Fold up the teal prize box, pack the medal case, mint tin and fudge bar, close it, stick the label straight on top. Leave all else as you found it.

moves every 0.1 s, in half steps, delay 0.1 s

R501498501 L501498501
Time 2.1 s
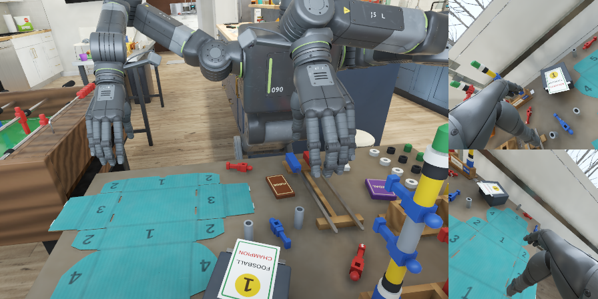C529 R435572387500600500508500400096t515488623i521606624m504606625r487607622l472604602e419502485 L528560352500600500492500600096t515512623i521394624m504394625r487393622l472396602e603525394

R501492501 L503492503
R503480503e490502507 L501480504e493506501
R501464504497500500500e483494508 L501462504497500500500e489502505
R501452504e479480506 L500450506e486492511
R501444504e482472504 L501442504e484480512
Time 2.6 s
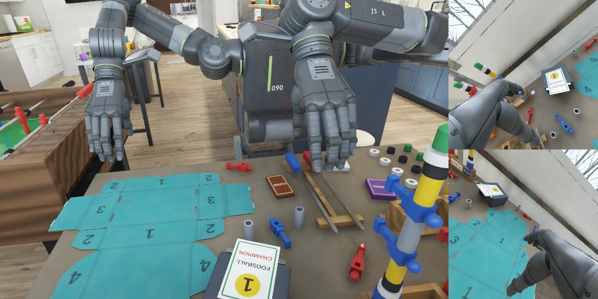C529 R435569387500600500508500400096t515488623i521606624m504606625r487607622l472604602e417502486 L528556352500600500492500600096t515512623i521394624m504394625r487393622l472396602e602526394

R503438503e483472502 L503440503e484478512
R503442500e484470501 L503444500e485474514
R503448500e486468500 L503450500e487470512
R503454500e487466498 L503454500e488470514
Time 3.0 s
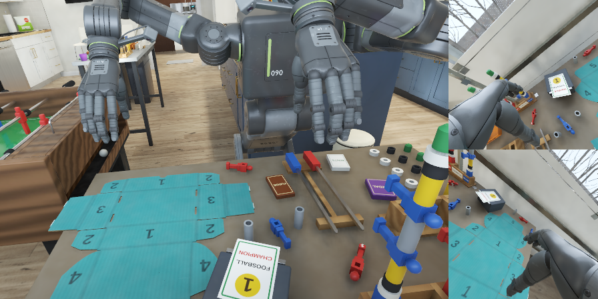C529 R435558388500600499508499400096t515488623i521606624m504606625r487607622l472604602e414496487 L528545352500600499492501600096t515512623i521394624m504394625r487393622l472396602e600521397

R501454501e487466498 L501456501e490470512
R503450500e489464497 L501452501e487468512
R503450500e489464497 L503454500e487468512
R503450500e490464498 L503452500e486468511
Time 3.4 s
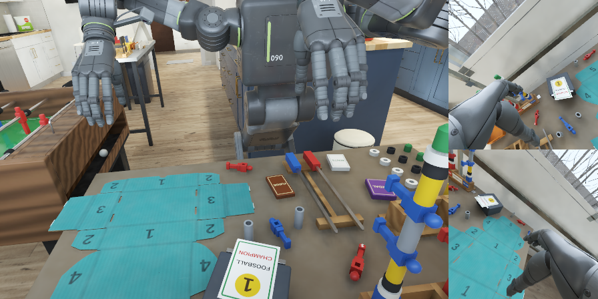C529 R435549388500600499508499400096t515488623i521606624m504606625r487607622l472604602e412489487 L528536352500600499492501600096t515512623i521394624m504394625r487393622l472396602e598515399

R503452500e492464497 L503452500e486470511
R501450499501500501500e492464497 L501452499501500501500e484472509
R503456500e493464496 L503458500e483478508
R503464500e493466496 L503464500e483484508
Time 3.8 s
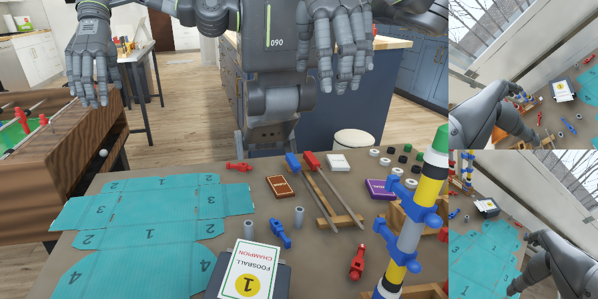C529 R435539388500600499508499400096t515488623i521606624m504606625r487607622l472604602e410482486 L528527352500600500492500600096t515512623i521394624m504394625r487393622l472396602e596509401

R503476500e494472497 L503478500e483496508
Le486506505
L503500500
R503498500
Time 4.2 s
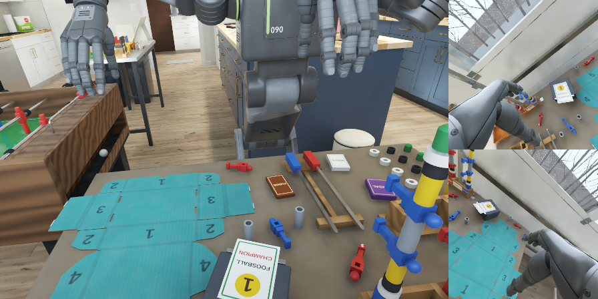C529 R435535387500600500508500400096t515488623i521606624m504606625r487607622l472604602e409476485 L528522352500600500492500600096t515512623i521394624m504394625r487393622l472396602e593508403

hold
hold
hold
B498496499
B494489496
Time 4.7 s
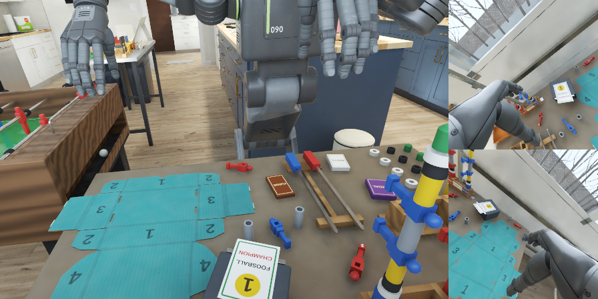C529 R435535387500600500508500400096t515488623i521606624m504606625r487607622l472604602e409477485 L528523352500600500492500600096t515512623i521394624m504394625r487393622l472396602e593509403

B489480492
B483471488
R493498507 B478462485
B475455483
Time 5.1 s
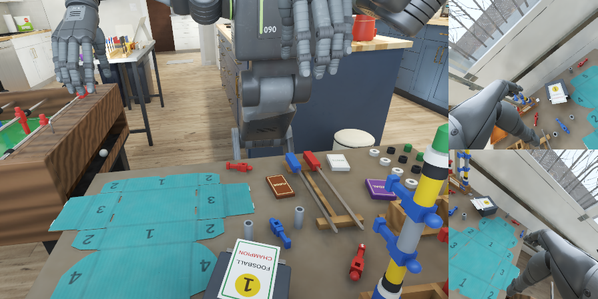C529 R427535392500600500506500400096t515488623i521606624m504606625r487607622l472604602e401477492 L519523355499600500494500600096t515512623i521394624m504394625r487393622l472396602e583509405

B472450481
B470446479
B469445479
B469445479
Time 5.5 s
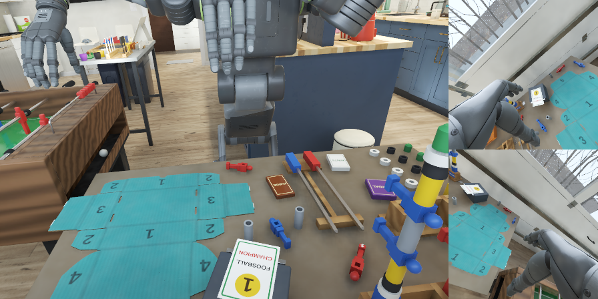C529 R399535409500600500501500400096t515488623i521606624m504606625r487607622l472604602e381477509 L489523367500600500499500600096t515512623i521394624m504394625r487393622l472396602e558509413

L506498500500500500500 B469446479
B471449480
L504498502 B474453482
B477459484
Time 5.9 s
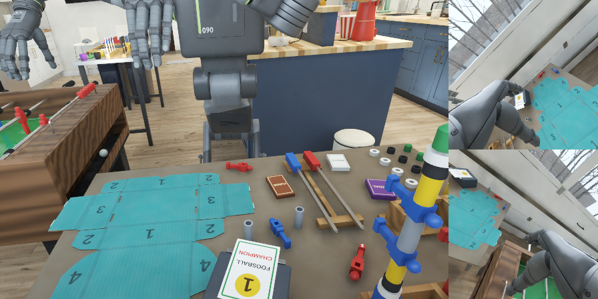C529 R371535430500600500495500400096t515488623i521606624m504606625r487607622l472604602e359477530 L459523382500600500505500600096t515512623i521394624m504394625r487393622l472396602e530509423

B481466487
B485474490
B491483493
B496493497
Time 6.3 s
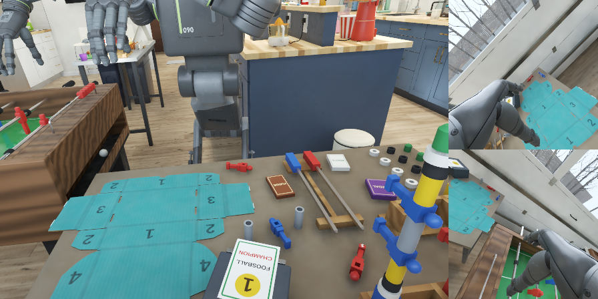C529 R354535444500600500491500400096t515488623i521606624m504606625r487607622l472604602e345477545 L439522393500600500509500600096t515512623i521394624m504394625r487393622l472396602e513509431

hold
hold
hold
hold
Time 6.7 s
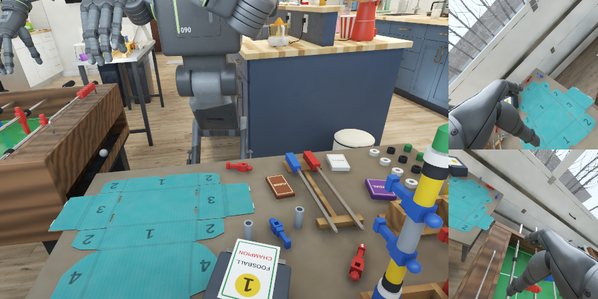C529 R353534445500600500490500400096t515488623i521606624m504606625r487607622l472604602e344477547 L438523393500600500510500600096t515512623i521394624m504394625r487393622l472396602e511509432

L494496505
hold
hold
hold
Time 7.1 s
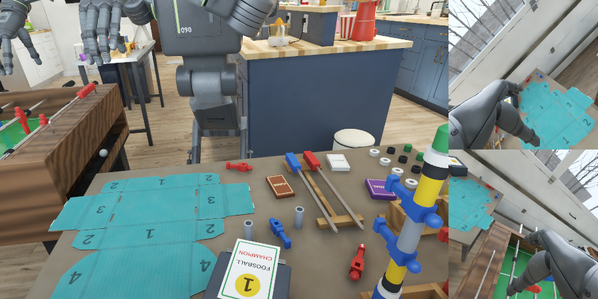C529 R352535445500600500490500400096t515488623i521606624m504606625r487607622l472604602e344477547 L437522394500600500510500600096t515512623i521394624m504394625r487393622l472396602e510509432

hold
hold
hold
Li499500500m500505500r500501500
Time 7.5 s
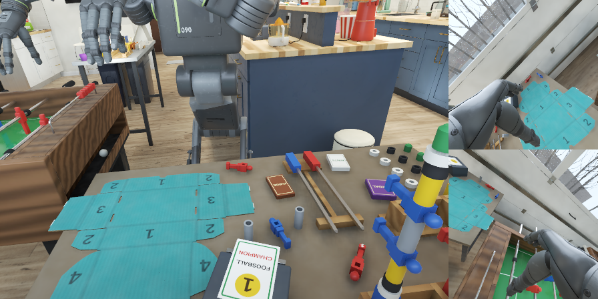C529 R352535445500600500490500400096t515488623i521606624m504606625r487607622l472604602e344477547 L437522394500600500510500600096t515512623i521394624m504394625r487393622l472396602e510509432

Li497500500m500529496r500518501l500505503
Li496500500m501553477r501548490l503533506
Li495500500m502552460r502562461l507560489
Lm502531456r502543450l507557460
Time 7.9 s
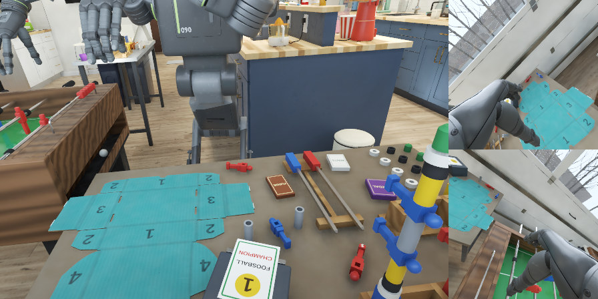C529 R352535445500600500490500400096t515488623i521606624m504606625r487607622l472604602e344477547 L437522394500600500510500600087t515512623i518394624m504426619r488416622l473406607e510509432

Lm501510472r501517462l502529455
Lm500501489r501502481l500504471
Lm500500496l500498489
Lr500500495l501500496
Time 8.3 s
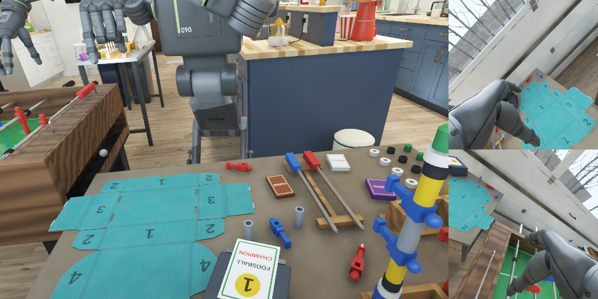C529 R352535445500600500490500400096t515488623i521606624m504606625r487607622l472604602e344477547 L437522394500600500510500600072t515512623i515395624m506456576r490460571l478461564e510509432

hold
Lr500500499
R504500496500498500500
R506504492500494500500
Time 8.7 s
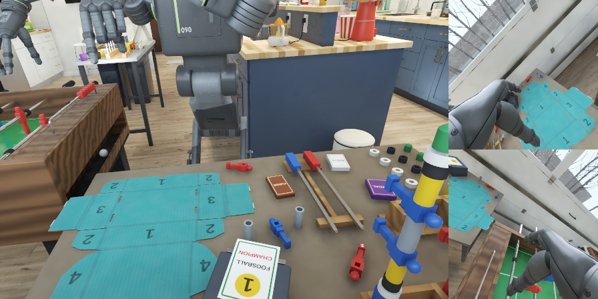C529 R352535445500600500490500400096t515488623i521606624m504606625r487607622l472604602e344477547 L437522394500600500510500600072t515512623i515395624m506456574r490460566l479461560e510509432

R509510483501490501500e485528481
R512514475501486501500e480542473
R515518466501480501500e476554463
R520522460503476503500e474562455
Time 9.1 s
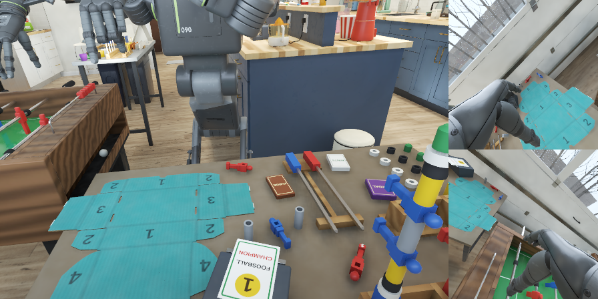C529 R353537442500600501498501400096t515488623i521606624m504606625r487607622l472604602e341481543 L437522394500600500510500600072t515512623i515395624m506456574r490460566l479461560e510509432

R525526454503474503500e476570440
R534530449503470503500e479576434
R541532445501468501500e485582429
R547534442501464501500e489588422
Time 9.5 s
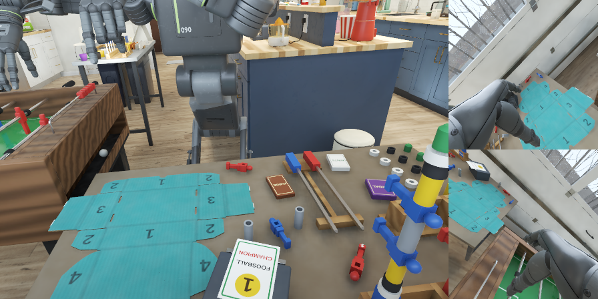C529 R358543433498600502516503401096t515488623i521606624m504606625r487607622l472604602e337494533 L437522394500600500510500600072t515512623i515395624m506456574r490460566l479461560e510509432

R554534441501464501500e499586418
R561532439499462501500e510586411
R570532440500460500500e519590410
R574532444500460500500e528584410
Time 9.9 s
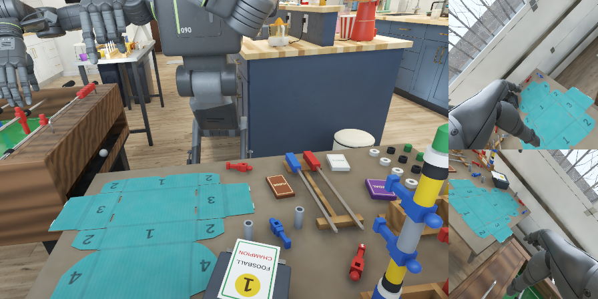C529 R368550421497600502540503408096t515488623i521606624m504606625r487607622l472604602e336511516 L437523394500600500510500600072t515512623i515395624m506456574r490460566l479461560e510509432

R581528448500462500500e536578413
R580524454499462499500e542570419
R580520460499464499500e546564423
R577516465499466499500e549556429
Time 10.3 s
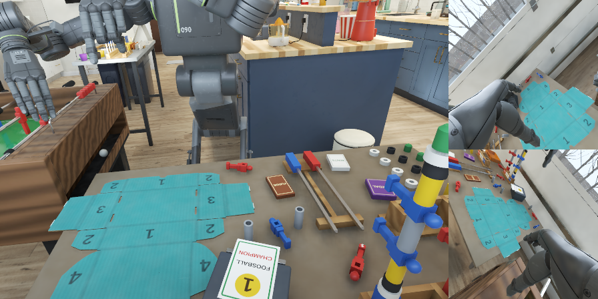C529 R383556411497600502562503422096t515488623i521606624m504606625r487607622l472604602e343527499 L437522393500600500510500600072t515512623i515395624m506456574r490460566l479461560e510509432

R574512471499470499500e548548438
R566510476499474499500e544536447
R558508483499478499500e539530457
R544504488499482499500e532522467
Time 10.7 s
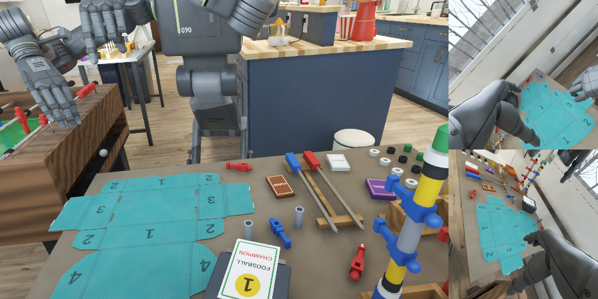C529 R397559405498600501577502436096t515488623i521606624m504606625r487607622l472604602e352536486 L437523394500600500510500600072t515512623i515395624m506456574r490460566l479461560e510509432

R530500494499488499500e523516478
R517498498500494500500
R508498500500498500500
hold
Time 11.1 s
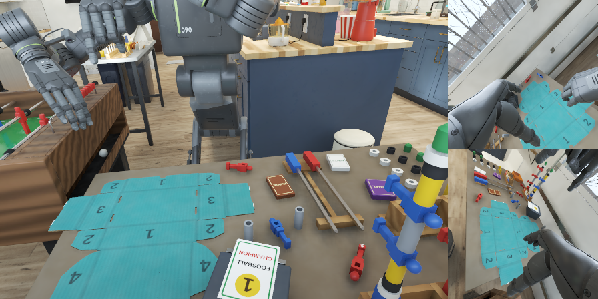C529 R402559403498600500581501442096t515488623i521606624m504606625r487607622l472604602e357540482 L437522394500600500510500600072t515512623i515395624m506456574r490460566l479461560e510509432

hold
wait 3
R504496504
R504494504
hold
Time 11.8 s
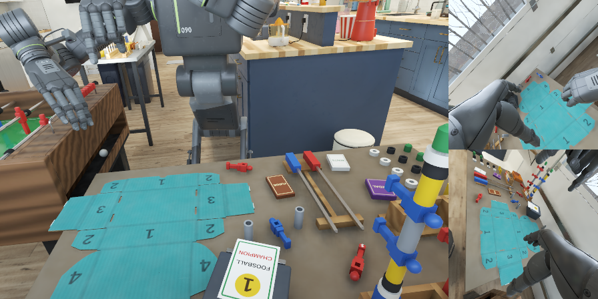C529 R402559403499600500581501442096t515488623i521606624m504606625r487607622l472604602e357540482 L437523394500600500510500600072t515512623i515395624m506456574r490460566l479461560e510509432

hold
hold
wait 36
R524526485500492500500t500504501i500497501m500496500r500496500l500497502 L511528520496500501500t500496501i500509502e526508495
R546554470500486500500t500509501i500491501m500491500r500491500l500493504 L520560536490500501500t500491502i500515502e545522493
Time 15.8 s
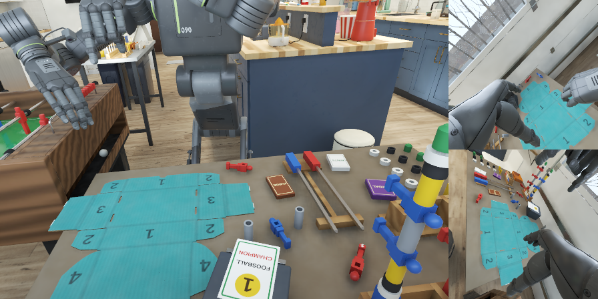C529 R402559403499600500581501442096t515488623i521606624m504606625r487607622l472604602e357540482 L437523394500600500510500600072t515512623i515395624m506456574r490460566l479461560e510509432

R565572461500480500500t500505501i500494501m500499500r500495500l500496502 L527584546490500501500t500489501i500516497e555540494
R565570458500482500500t500515503i500492502m500495501r500493500l500495502 L528582545490500501500t500488500i500512492
R562570461500482500500t500504500i500498500m500496500r500497500 L524582546490500501500t500490496i500510485
R559570461499482501500i500497499m500496499r500496500 L523580547487500501500t500490490i501510486
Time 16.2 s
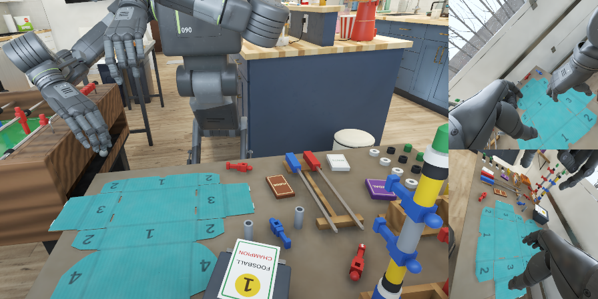C529 R414573395499600501588501452083t515500626i521596626m504600626r488597622l472595607e366544475 L442538401499600493510507599047t515498624i515415619m506456574r490460566l479461560e519515431

R559572461499480501500i500500499m500496500l500502499 L523582547487500501500t500488483i500503492
R561570459499480501500t500503500i500499500m500498500 L524580546490500501500t501490486i501503497
R563572459500482500500t500518500i500492501m500493500 L526582545490500501500t499498500i500502498r500500499l500500499e529548514
R563572459500482500500t500499500i500499500m500499500 L524582546490500501500t500494503i502510497m500500498r500500498l500500498e528546515
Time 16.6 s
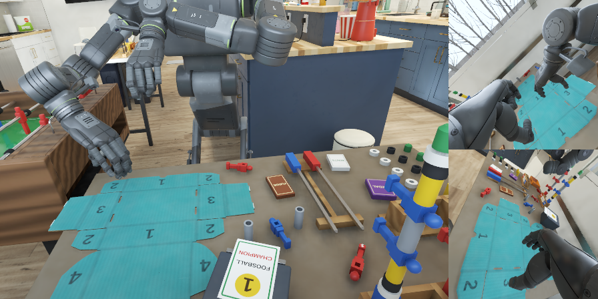C529 R425587388498600501593502464078t515502625i521594626m504595625r488595622l473593608e378547467 L446554410498599485510515598030t516484608i516423608m506456574r490460566l479461560e525527433

R562570461499482501500 L524582546489500500500t499500499i500501500m500501500r500499500l501500500e525546518
R556566463499482501500 L526582547490500501500t500493494i500504499m500500499r500499499l500500499e522548520
R537542476499488501500 L524582546490500501500t500501495i499495501m500500501r500500501l500500501e523546522
L524582546489500503500m500500501e522546523
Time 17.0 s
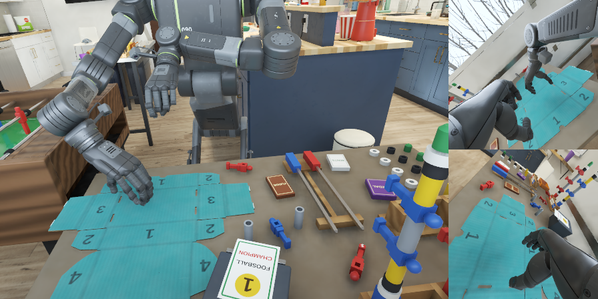C529 R436601380498600501597502475079t515500625i521594626m504594625r488595622l473593608e394546458 L450570418498597478509522597023t516480608i517428607m506456573r490459565l479461559e530536436

L524582546487500501500
R500498503 L523582547489500500500
R500498503 L521582546489500500500
L524582546490500501500e511542529
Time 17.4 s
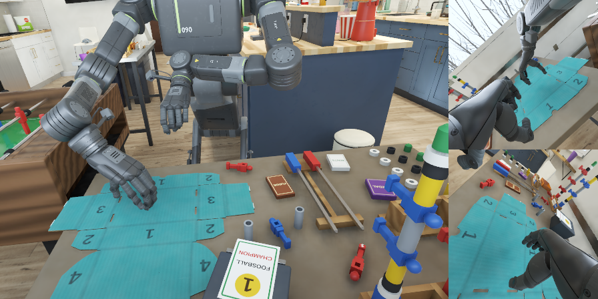C529 R437602379498600501597502476079t515499625i521594626m504594625r488595622l473593608e397545456 L454586427497595470509530595028t516483607i516423607m506457574r490460566l479461560e534545441

L524582546489500503500e511540529
L523576542490500501500e508538529
L515552530492500500500e504526521
Le501510507
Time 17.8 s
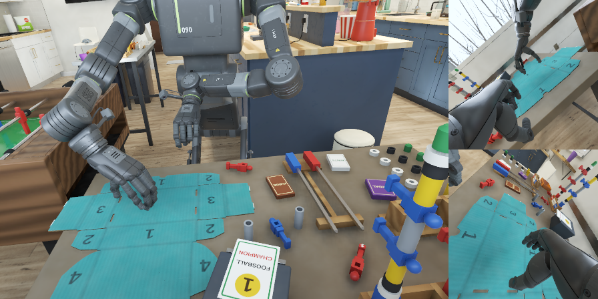C529 R437602379498600501597502476079t515499625i521594626m504594625r488595622l473593608e397546456 L459602434496593464509537593028t516483607i516423607m506457574r490460566l479461560e536553447

hold
hold
hold
hold
hold
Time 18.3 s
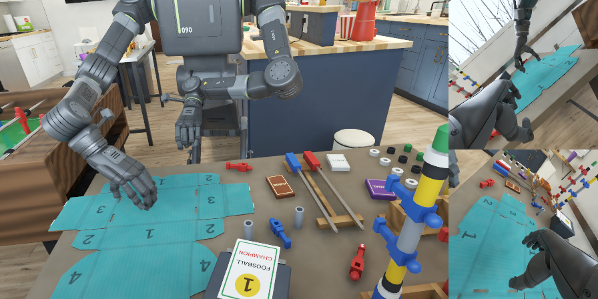C529 R437602379498600501597502476079t515499625i521594626m504594625r488595622l473593608e397546456 L459603435496593463509538592028t516483607i516423607m506457574r490460566l479461560e536555448

L501496501
hold
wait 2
R501518504
R500538506
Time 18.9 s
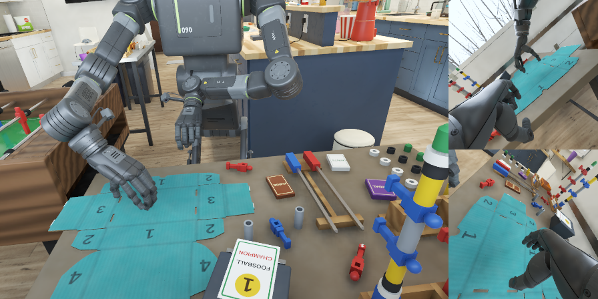C529 R437602379498600501597502476079t515499625i521594626m504594625r488595622l473593608e397546456 L459603435496593463509538592028t516483607i516423607m506457574r490460566l479461560e536555448

R500548506
R498540504
R501532504
R501528504
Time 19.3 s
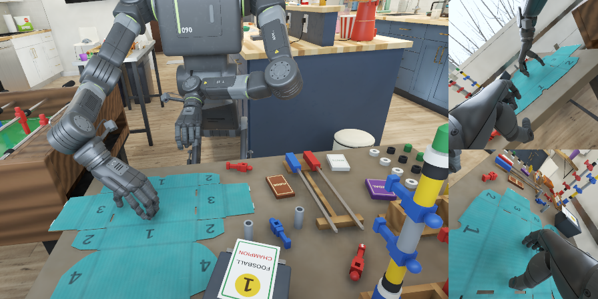C529 R437611380498600501597502476079t515499625i521594626m504594625r488595622l473593608e400547456 L459603435496593463509538592028t516483607i516423607m506457574r490460566l479461560e536555448

R500520503
hold
Ri500501500m500503501
hold
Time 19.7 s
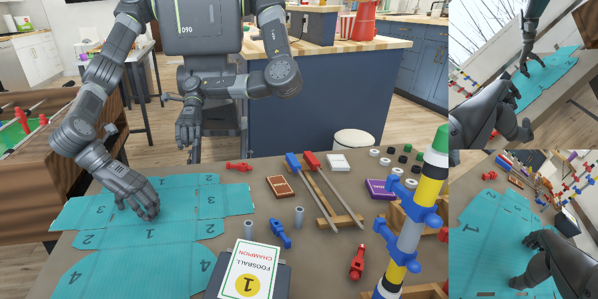C529 R437611380500600499597500476079t515499625i521594626m504593624r488595622l473593608e401547456 L459603436496593462509538592028t516483607i516423607m506457574r490460566l479461560e536554448

hold
R497514520503504506500m499504502
R493512537503508506500
R491512552504510504500
R490514559504510504500
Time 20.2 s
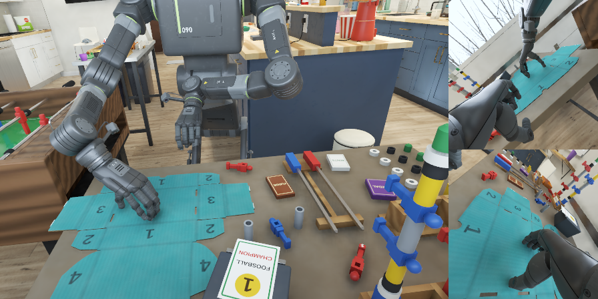C529 R437611381500600499596500474081t515499625i521595626m502596625r488595622l473593608e397550459 L459603435496593463509538592028t516483607i516423607m506457574r490460566l479461560e536555448

R490514562504510504500
R490512562504510504500t500501500m503500501
R491512563504510504500t500509501i500496501m503496501
R491512561504512504500t501517501i500492501m503492501
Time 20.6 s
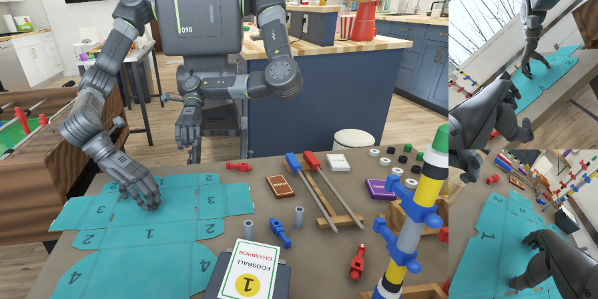C529 R435611391500600499594499466084t515499625i521595626m501602625r488595622l473593608e388557469 L459603435496593462509538592028t516483607i516423607m506457574r490460566l479461560e536555448

R491512561506512503500t502523500i500489501m502489500e459514547
R493514556506510503500
R495514541506506503500t504507500i500495500m500493500
R498514524t504495500i500498500
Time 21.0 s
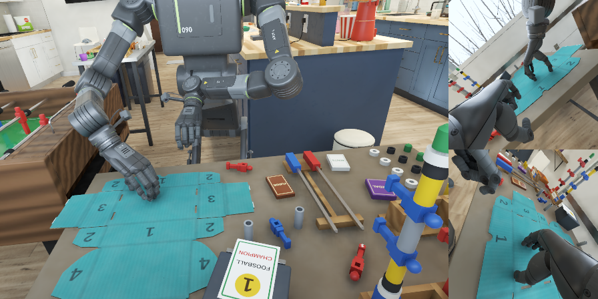C529 R434611400499600499591500459058t511518625i521589626m504594625r488595622l473593608e380560478 L459603435496593462509538592028t516483607i516423607m506457574r490460566l479461560e536554448

Rt503489501i501500500m500499500
R497514508503500503500t503487501i501501500m500501500
R497514508t503486500i501503499
Rt503485500i501504499m500502500
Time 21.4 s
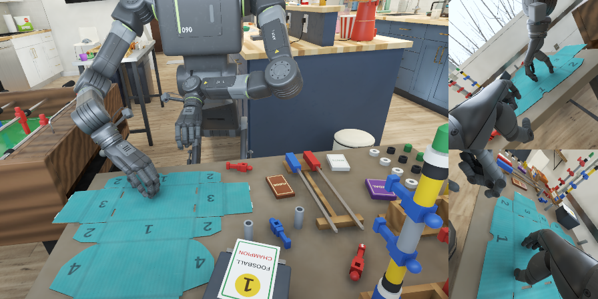C529 R434611402499600500591500458056t512519625i520588626m504591625r488595622l473593608e379561480 L459603435496593462509538592028t516483607i516423607m506457574r490460566l479461560e536554448

R496504507m500501500r500499500l499502499 L508494482506498500500t499505505i499495505
R496484504503502503500i500501500m500499500r500497500l499500500 L521488444514494500500t499510512i499489514
R490474490504512504500t500498499i500498500m501497500r500498500l499498501 L534480410520490501500t500511515i499489515e547458477
R485474467503526506500t500501500m500499500r500496500 L540478396521488499500e547452474
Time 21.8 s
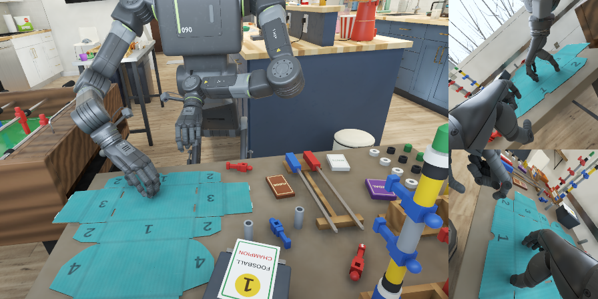C529 R433611403499600501591501458073t515504625i521591625m504593625r488594622l473592608e378561480 L460602431497594466508534594036t515488613i515417615m506457574r490460566l479461560e538553447

R479486451503538506500t500510500i500494500m500498500 L542480399521488499500e544452477
R476494448501542507500t500500499i500499500m500498500 L545486402524490499500e542458483
R472494447501542507500t500498499i500501500 L549490407524492499500t499501500e543458487
R473492448501542507500t500495500 L553496411525494501500e541462491
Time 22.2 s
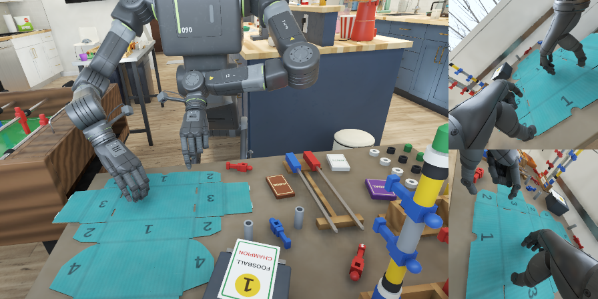C529 R429608395495600503579506439064t515509625i521587625m504591625r488590622l472591609e379559477 L468599412500598480501520598046t516495623i515411624m506457574r490460566l479461560e547544443

R473492448501542507500 L560504415525496501500t500501500e540466495
R476494448501542507500 L569512418525498501500e537470498
R476494448501542507500 L573516420525498501500e533472499
R475494447501542507500 L574518421525498501500e526476498
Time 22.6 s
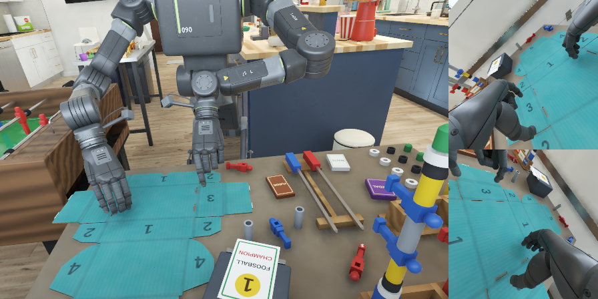C529 R423607385492599507559510420070t515504625i521589625m504590625r488590622l472591609e383557472 L479600396500600498498502600047t515496623i515411624m506457574r490460566l479461560e555537442

R473494448501542507500 L566522432523500501500e513484496
R472494447501542507500 L551530449517500500500
R472494447501542507500 L532534470510500502500
R473494448501540507500 L514534489
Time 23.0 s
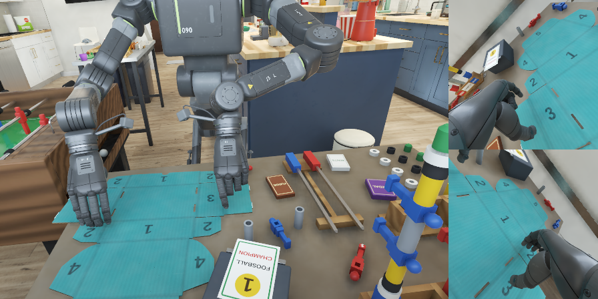C529 R418606374490599511533513407070t515504625i521589625m504590625r488590622l472591609e389554465 L492605383500599514497486599047t515496623i515411624m506457574r490460566l478461560e558534441

R476498451501538507500 L503524500
R477502456500536506500 L498512504
R482512470500526506500
R490522487500514503500
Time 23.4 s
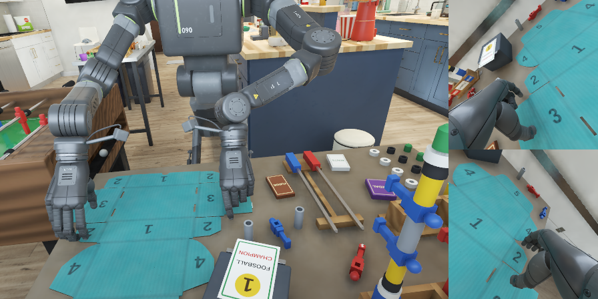C529 R413606365490598515507516402070t515504625i521589625m504590625r488590622l472591609e397548457 L494610381499599515497485599047t515496623i515411624m506457574r490460566l479461560e557536442

R497524500
R500514503
hold
hold
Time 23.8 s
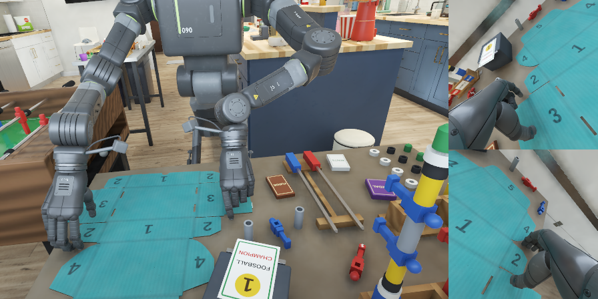C529 R412610363490598515501516401070t515504625i521589625m504590625r488590622l472591609e401547455 L494610381499599515497485599047t515496623i515411624m506457574r490460566l479461560e557536442

Ri500501500
R500500506 L500498503
R498502518 L500500511501502499500
R495502532500502500500 L498500521
R492502541501504501500 L495500527500504500500
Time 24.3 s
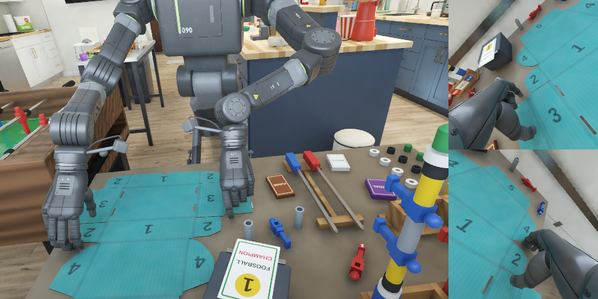C529 R412610363490598515501515401071t515504625i521590625m504590625r488590622l472591609e400548456 L494611382499599516497484599047t515496623i515411624m506457574r490460566l479461560e557536442

R490502545501506501500 L494498525499506501500
R489502544503508500500 L494498520500508500500
R489502544503508500500i500497501 L494498517500508500500
R488502542503508500500 L492500518500508500500
